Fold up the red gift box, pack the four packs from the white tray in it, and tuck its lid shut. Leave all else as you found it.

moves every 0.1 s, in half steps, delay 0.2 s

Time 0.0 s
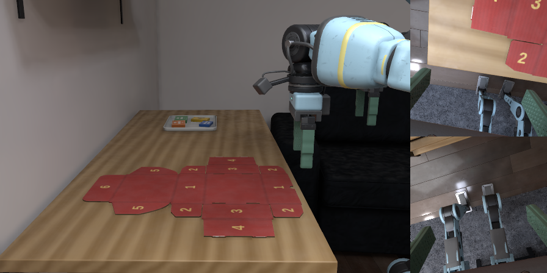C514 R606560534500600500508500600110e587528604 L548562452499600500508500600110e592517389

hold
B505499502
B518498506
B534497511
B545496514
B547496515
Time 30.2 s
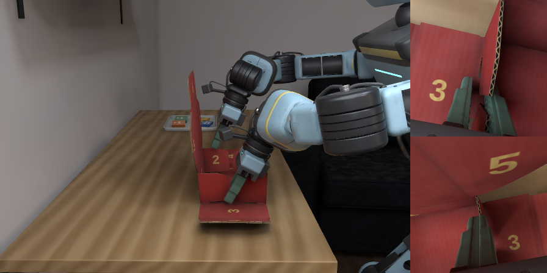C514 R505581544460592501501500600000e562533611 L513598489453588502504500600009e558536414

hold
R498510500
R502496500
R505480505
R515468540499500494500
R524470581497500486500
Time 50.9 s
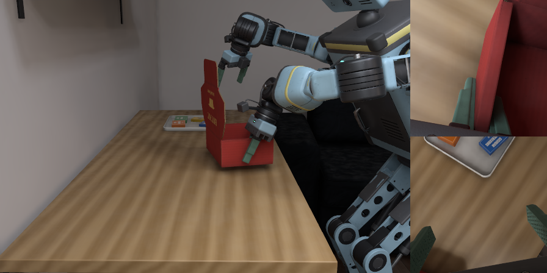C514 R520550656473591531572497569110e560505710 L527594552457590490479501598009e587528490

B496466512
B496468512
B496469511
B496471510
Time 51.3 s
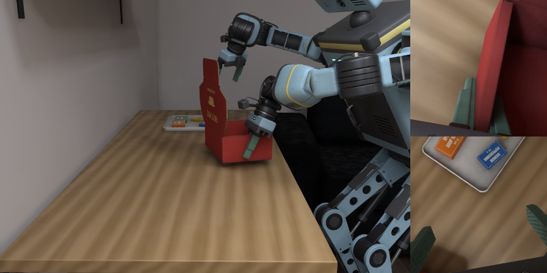C514 R516550666472591530569497572110e555505722 L528594562458590489475501597009e590528503

B496473510
B496476509
B497478508
B498479507
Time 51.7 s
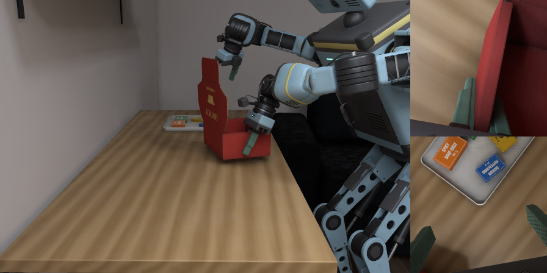C514 R513550675471591529567497574110e549505733 L529594572458590487472501596009e593528516

B498481507
B498484506
B498487505
B498489504
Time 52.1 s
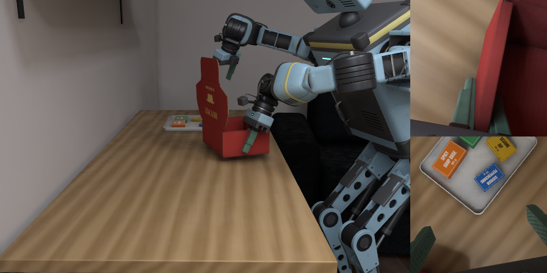C514 R510550681471591528565497576110e546505739 L528594578458590486470501595009e594528523

B498492503
B499494502
hold
hold
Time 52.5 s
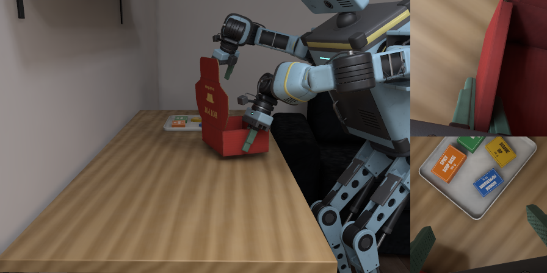C514 R510550683470591528564497577110e544505741 L529594580459590486469501595009e594528526

hold
hold
hold
R482516510503468493500 L486504491
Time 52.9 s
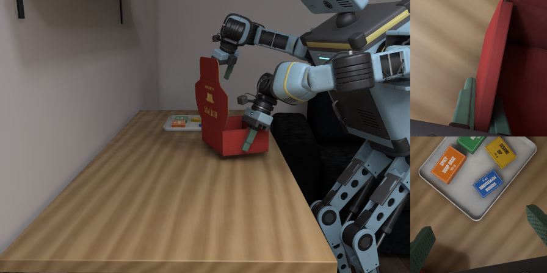C514 R509550684470591528564497577110e544505742 L529594580459590486469500595009e594528526

R463532518505436487500 L471510482
R454542524506424482500 L476514483
R454540522508424482500e517518533 L488516492
R456538522509422484500 L497518497
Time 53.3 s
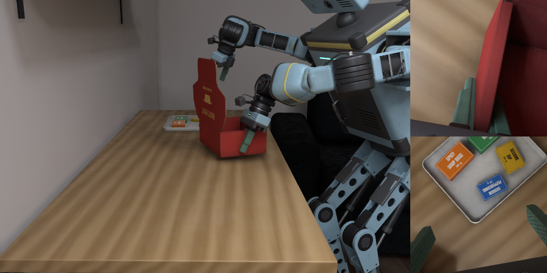C514 R506553686469592523545493589110e546508746 L526595578459590486469501595009e594529526

R458536521507422484500 L500518500
R458538521506422482500
R456540522506422482500
R454540522507422484500
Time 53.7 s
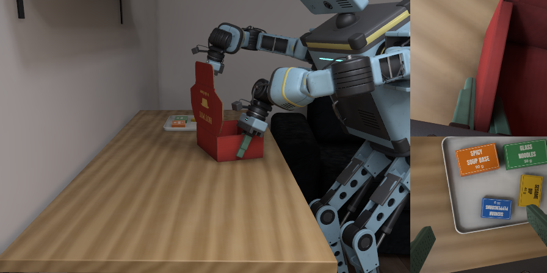C514 R496561691471595510488486598110e549513752 L524598577458590486469500595009e594531527

R454540522509424484500e492512491
R456540522509424484500e486506483
R455540520507422484500
R456538522507422484500
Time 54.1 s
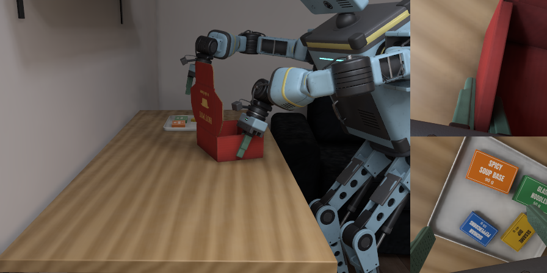C514 R486570696480598501435486575110e548517752 L524598577458590486469500595009e594531527

R456538522509422484500
R456538522509422484500
R457536519507428484500
R474522514504454491500
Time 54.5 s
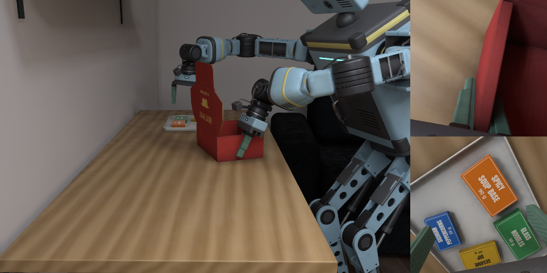C514 R477579701493600498404493527110e543520745 L524598577458590486469500595009e594531527

R491508504
Re497492497
hold
hold
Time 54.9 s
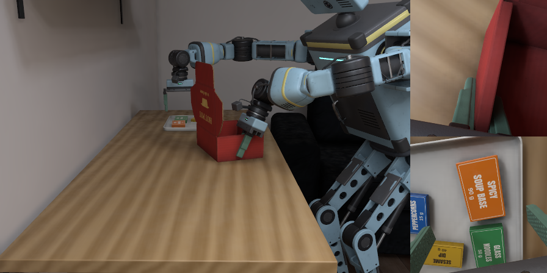C514 R471583703500600500400500492110e539523737 L524598577458590486469500595009e594531527

R494522483500502500460
R489544468500506500460
R489556466500506500464
R490556473500504500500
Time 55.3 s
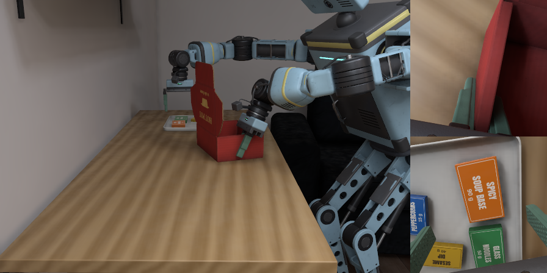C514 R471585702500600500400500493103e539523736 L524598577458590486469500595009e594531527

R495550487
R499540494
R500524500
hold
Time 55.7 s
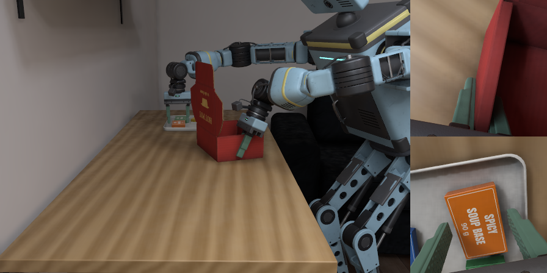C514 R469597696501600500400501496067e536529729 L524598577458590486469500595009e594531527

hold
L500500500
hold
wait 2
R500500500500500500497 L500500500500500500536
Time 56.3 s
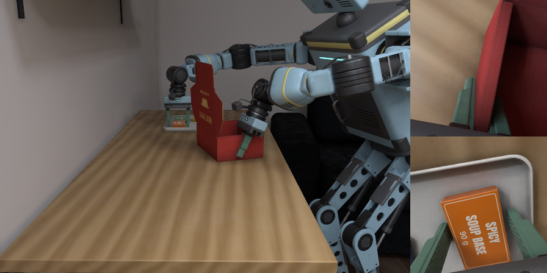C514 R469600696500600500400500496067e536530729 L524598577458590486469500595009e594531527

hold
R500500500500500500497
hold
R500500500500500500497
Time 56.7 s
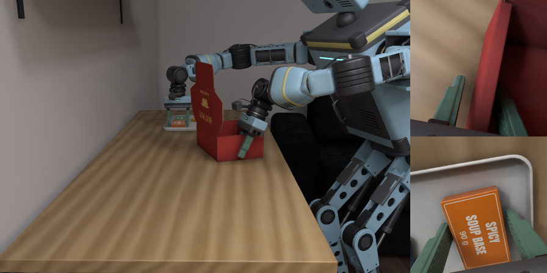C514 R469599696500600500400500496061e536530729 L524597577458590486469500595041e594531526

hold
R498500500500500500497
hold
R500500500500500500497
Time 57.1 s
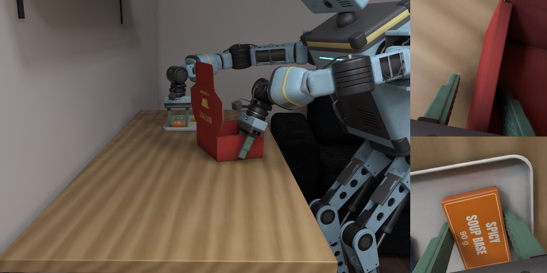C514 R469599696500600500400500496056e536530729 L524597577459590486469500595045e594531526

hold
R500498500 L500502500
R500466500 L509482504
R502426498500504500500 L522454508
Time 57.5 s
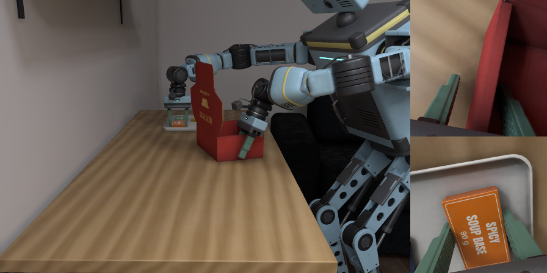C514 R469599696500600500400500496054e536530729 L524597577459590486469500595045e594531526

R519410475500522500500 L528434508
R542422450500546500500 L530428508e508460490
R559446430500564502500e504466511 L528426506498504498500e512454487
R565466423500574500500e503472503 L528428498498512498500e521454483
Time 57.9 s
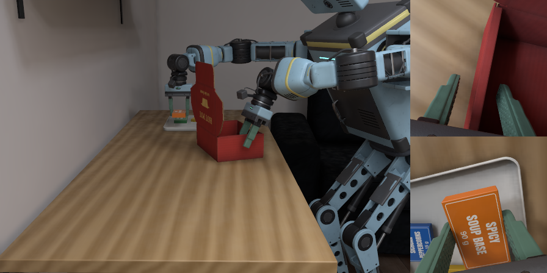C514 R472585693500600500400500507054e537525731 L529587579458590486469500595045e596527525

R568474418500578500500e499480494 L526440478493534495500e537462472
R570478417500578500500e495486485 L523456454486558493500
R572478415500576500500e493486479 L518464441484572491500
R571478411498576500500e492482471 L514466440484576493500
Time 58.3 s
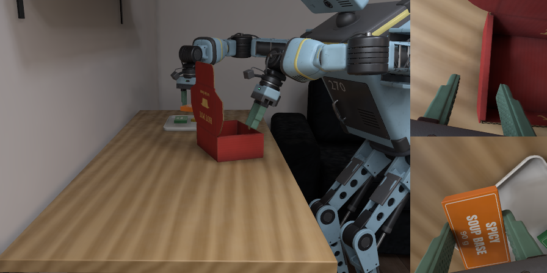C514 R486578676500600500418500558054e537519732 L535573576458590490486505599045e601518520

R565482404500566500500e488484455 L506468443489574496500
R560486399500552500500e485486438 L496468446496572499500
R551492395500534500500e484492426 L485464448505566503500
R541496395500518500500e486496417 L472460455516562509500
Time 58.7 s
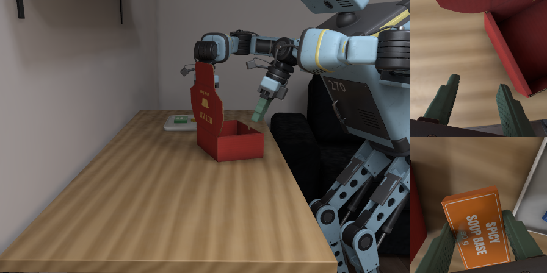C514 R500573656500600500457500590054e535515725 L537566564460591504540514591045e615514511

R535502396e492496414 L463460461525558511500
R533500395498502500500 L454456465534554513500e496546499
R531504395 L450460466537550512500e468560511
R529506408 L453470471535544511500
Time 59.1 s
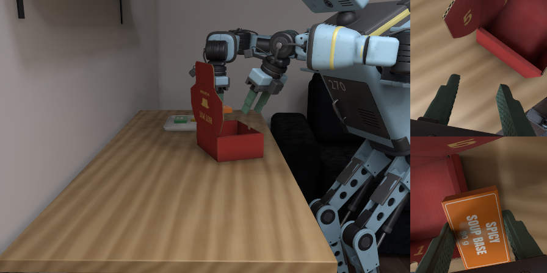C514 R509572633500600501468499595054e533514708 L530556554462586533575507566045e623516507

R524496419e509498427 L457462479531538512500
R524502429e512498430 L463472481528534508500
R524506423e517502425 L468476484524526507500
R527516406e525510409 L482488492513514505500
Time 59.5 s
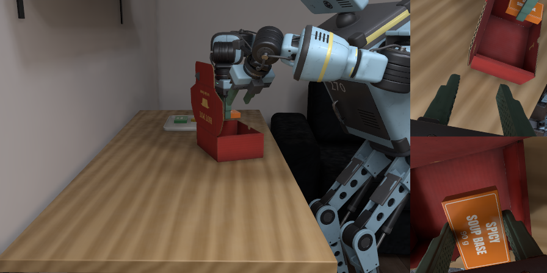C514 R515573614500600500468500595054e533515689 L521549548472571565592500540045e614525511

R527536408
R520564442
R508584478
R499588496
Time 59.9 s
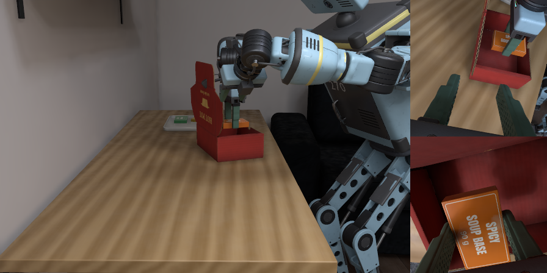C514 R520581595500600501468499595054e539520668 L518547546476564573595499531045e606526516

R498576500
R500556502
R502534500e502512500
R500514500
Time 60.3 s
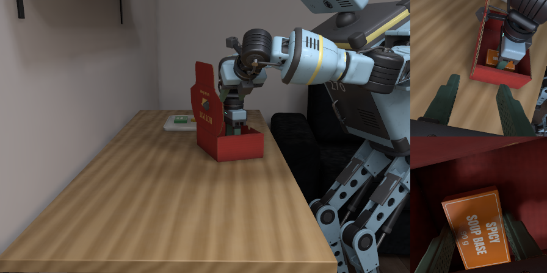C514 R520596594500600500469500595054e540528667 L518547547476564573595499531045e606526516

R500504500
hold
hold
R500500500500500500513
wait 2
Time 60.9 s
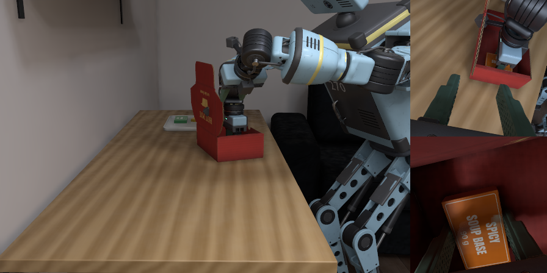C514 R520600594500600500468500595054e540530666 L518547547476564573595499532045e606526516

hold
R500486500
R500456500
R498422502
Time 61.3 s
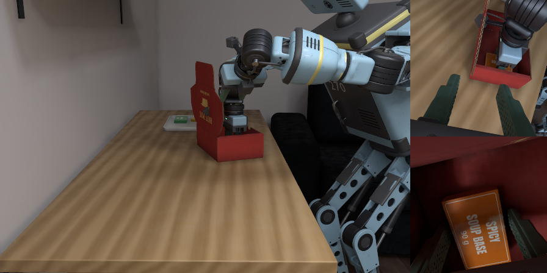C514 R520600594500600500468500595067e540530666 L518547547476564573595499532045e606526516

R497394505
R491394524e490436529
R480424568
R470460607
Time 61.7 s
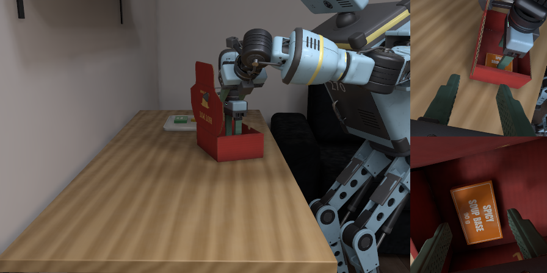C514 R520584595500600500468500595067e539522668 L518547547476564573595499532045e606526516

R464484628
R463496633e480492627
R463498631e492492623
R463498631e500496615
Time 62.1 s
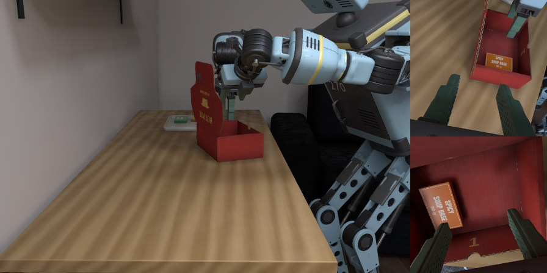C514 R515573615500600500468500595067e533515689 L518547547476564573595499532045e606526516

R461496631502498498500e510496614
R461504633502492498500
R458504628500480500500
R456510626502468500500
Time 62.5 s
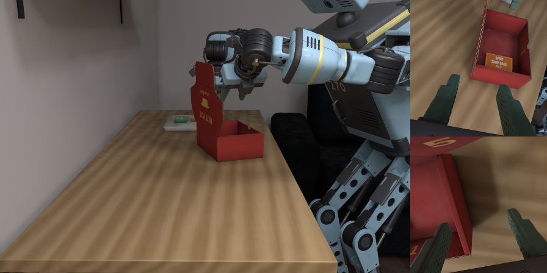C514 R506573647500600500467500594067e534514721 L518547547476564573595499532045e606526516

R451514625502458500500e527508578
R449518625500450498500
R449518625500444498500
R447518626502442500500
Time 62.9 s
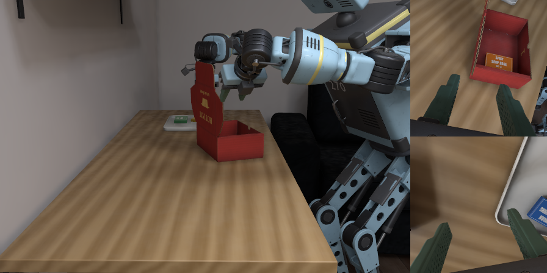C514 R496575674500600500444500583067e540517739 L518547547476564573595499532045e606526516

R447518624502440500500e526510544
R447518624500440500500e524506538 L500500498
R449518624500442500500e516508525
R449518624500442500500e512512516 Le498504500
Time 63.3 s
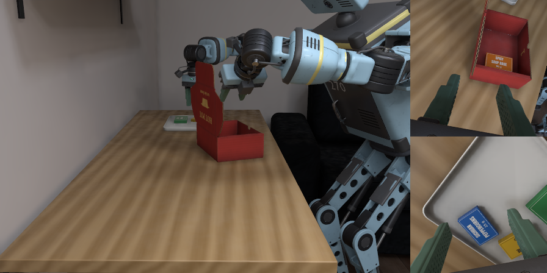C514 R486578698500600500417500556067e545520747 L518547547476564573595499532045e606526516

R447518624500442500500e503512505
R458518607502450500500e495514497
R475504556502472502500e495504495
hold
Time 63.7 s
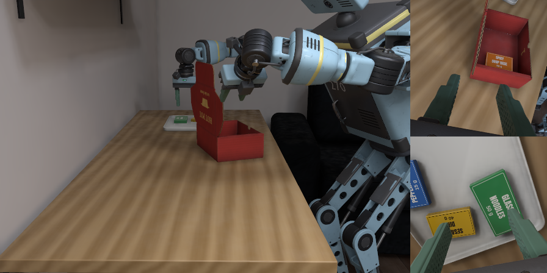C514 R476583726501600499401501517067e547522751 L518547546476565573595499532045e606527516

R499498496500498502500
hold
hold
R495516485500498500500
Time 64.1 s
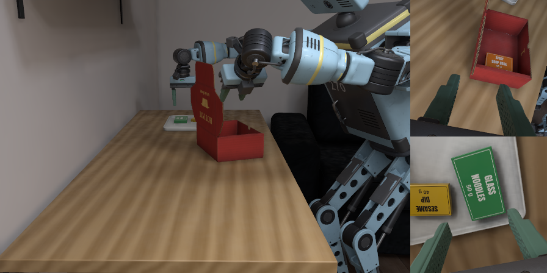C514 R473583733500600500400500504067e547523750 L518547546476564573595499532045e606527516

R489530470500496500500
R488538462500496500500
R489538466500496500500
R493542479500496500500
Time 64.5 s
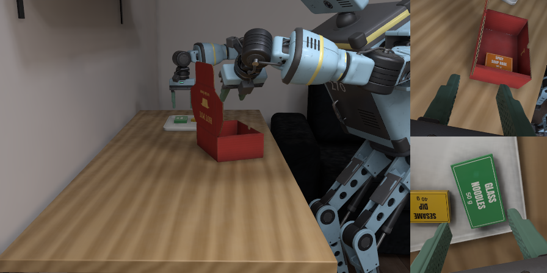C514 R472587730500600500400500503067e545524748 L518547547476564573595499532045e606527516

R498546490
R499540496
R500528498
R500514500
